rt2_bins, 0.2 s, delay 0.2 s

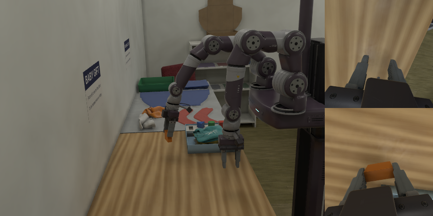R 551 -97 131, 21 7 -98, 29 -96 0, 55. L 296 234 109, 0 1 -100, -100 1 0, 43. Base. Camera 521 1456 734, 3 -96 -29, -100 -2 -5

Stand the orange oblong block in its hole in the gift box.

0 116 93 128 129 127 120 115 128 128 128 128 128 128 139 128 128 128
